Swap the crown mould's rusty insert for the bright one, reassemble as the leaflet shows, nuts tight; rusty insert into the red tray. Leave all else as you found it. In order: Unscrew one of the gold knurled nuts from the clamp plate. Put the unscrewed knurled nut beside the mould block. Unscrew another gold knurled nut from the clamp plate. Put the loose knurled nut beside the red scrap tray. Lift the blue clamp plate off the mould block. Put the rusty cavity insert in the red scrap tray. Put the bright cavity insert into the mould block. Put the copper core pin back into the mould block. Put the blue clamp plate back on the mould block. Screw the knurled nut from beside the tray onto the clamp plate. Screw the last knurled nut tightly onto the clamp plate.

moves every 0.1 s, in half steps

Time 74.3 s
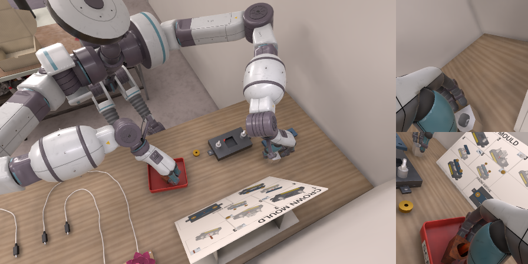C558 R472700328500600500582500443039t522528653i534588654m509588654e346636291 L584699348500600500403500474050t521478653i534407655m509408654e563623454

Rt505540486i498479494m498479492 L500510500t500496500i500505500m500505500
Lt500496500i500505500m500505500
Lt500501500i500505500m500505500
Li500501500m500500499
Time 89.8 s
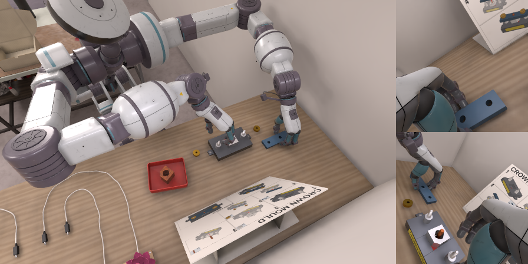C558 R520682360502600501581499442049t521523653i534592654m509592655e407616303 L598706372500600500457500590036t522472653i533415654m509415654e563641509

R394526464499526504500e428498474 L500498500
R415552471499522504500e447516476 L502492500t502473493
R450572481e477530483 L502478500
R482576492e502534489 L500462498
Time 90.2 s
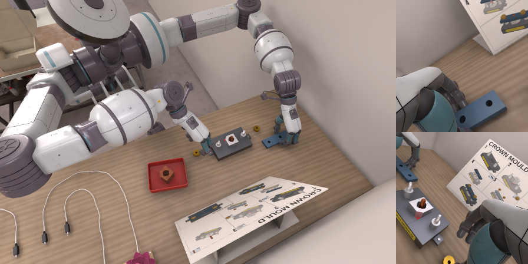C558 R502691354501600500572500430049t521523653i534592654m509592655e395620298 L598704372500600500457500590036t522472653i533416654m509415654e563641509

R496560499499502502500 L500440500
R499538502 L496420499
R499516502 L470412495
L436424491
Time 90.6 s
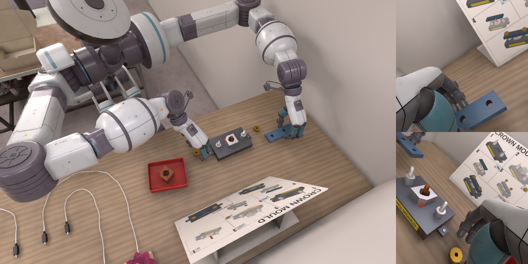C558 R502700354500600500571500430049t521523653i534592654m509592655e397624297 L596689372500600499457501590036t522472653i533416654m509415654e562637509

L404456486e498490500
L387486482e501498496
L380502480
L378502481
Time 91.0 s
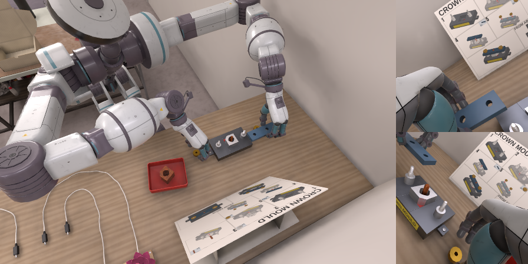C558 R501700354500600500571500430049t521523653i534592654m509592655e397624297 L576684369500600499457501590036t522472653i533416654m509415654e562635508

L378502482
L383500483
R500500500 L399500484e506486468
L421502487e505486470
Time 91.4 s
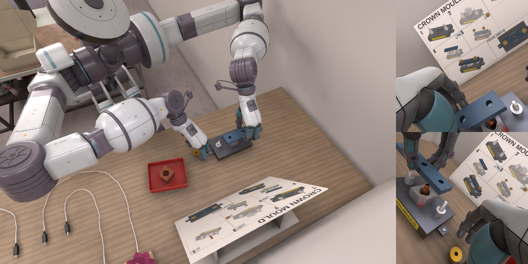C558 R501700354500600500571500430049t521523653i534592654m509592655e397624297 L551685365501600499457501590036t522472653i533416654m509415654e563631503

L447502492e503488477
L468498495
L483498498
hold
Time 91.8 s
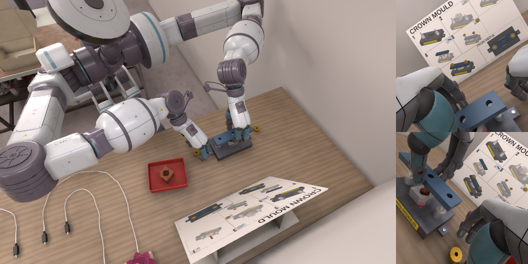C558 R502700354500600500571500430049t521523653i534592654m509592655e397624297 L540685364500600500457501590036t522472653i533416654m509415654e563629500

hold
hold
hold
L500500502
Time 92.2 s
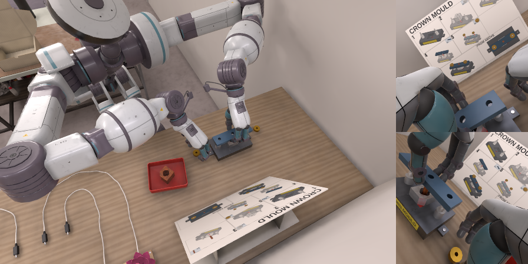C558 R502700354500600500571500430049t521523653i534592654m509592655e397624297 L540685364500600500457500590036t522472653i533416654m509415654e563629500

L500504502
L500508500
L500508500
L498508500
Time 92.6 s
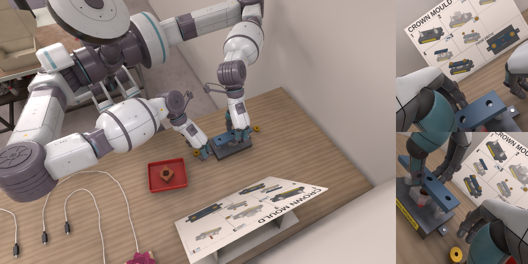C558 R502700354500600500571500430049t521523653i534592654m509592655e397624297 L540687364500600500457500590036t522472653i533416654m509415654e563629500

L498508500
L498508500
L500508500
L500510500
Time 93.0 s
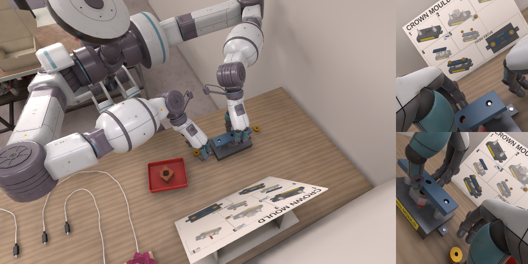C558 R502700354500600500571500430049t521523653i534592654m509592655e397624297 L540689364500600500457500590036t522472653i533416654m509415654e563630500

L500510500
L500510500
L500508500
L500508500
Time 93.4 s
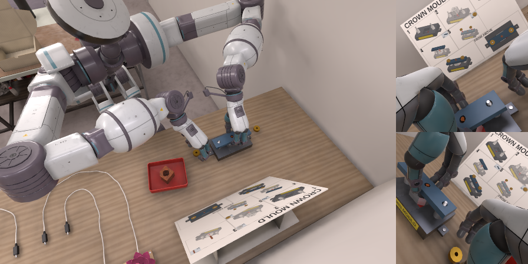C558 R502700354500600500571500430049t521523653i534592654m509592655e397624297 L540692364500600500457500591036t522472653i533416654m509415654e563631499

L498510500
L498510500
L500506502
L500502502
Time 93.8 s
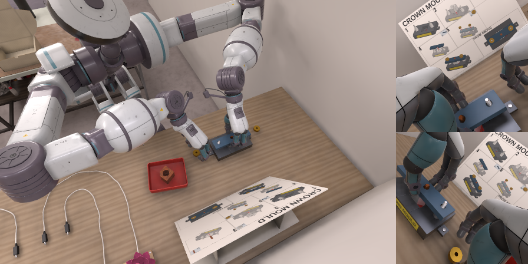C558 R502700354500600500571500430049t521523653i534592654m509592655e397624297 L540694364500600500458500591036t521472653i533416654m509415654e564631499

hold
hold
R500510500t500505500i500497500m500496500 Lt501486497i499507498m500507498
R500520500t500507500i500496500m500495500 Lt500499500i500501500m500501500
R500526500i500496500m500495500 Lt500501500i500499500m500499500
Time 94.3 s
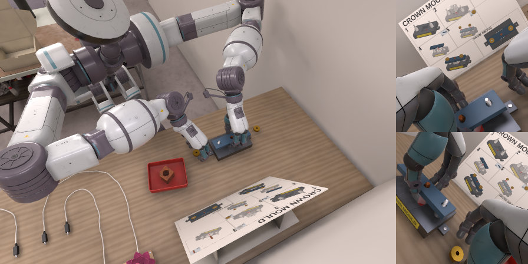C558 R502702354500600500571500430044t521526653i534591654m509590655e398626297 L540694364500600500458500591037t521472653i533415654m509415654e564631499

R500524500t500504500i500496500m500495500
R500518500t500504500i500496500m500495500 L498498500t500501500i500499500
R500512500i500496500m500495500 L500496500m500499500
Rt500504500i500496500m500495500 L500486500t500505500i500495500m500495500
